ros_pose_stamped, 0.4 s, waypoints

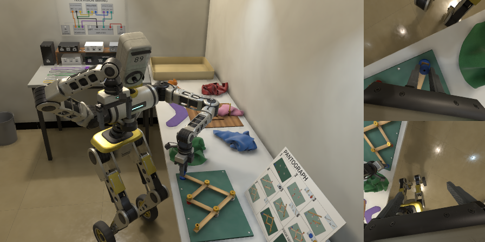R 331 -269 421, 0 0 -100, 0 -100 0, 110. L 417 37 51, 0 0 -100, -28 96 0, 23. Base. Camera 1165 -800 999, -59 63 -51, 71 70 5
right_pose: {position: {x: 0.3312, y: -0.2686, z: 0.4213}, orientation: {x: -1.000, y: 0.000, z: 0.000, w: 0.000}}
right_gripper: {position: 0.1100}
left_pose: {position: {x: 0.4172, y: 0.0372, z: 0.0505}, orientation: {x: -0.143, y: 0.990, z: 0.001, w: 0.000}}
left_gripper: {position: 0.0234}
base: {forward: 0.0000, left: 0.0000, turn_left: 0.000}

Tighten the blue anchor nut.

left_pose: {position: {x: 0.4171, y: 0.0372, z: 0.0507}, orientation: {x: 0.328, y: 0.945, z: 0.001, w: 0.001}}
left_gripper: {position: 0.0000}
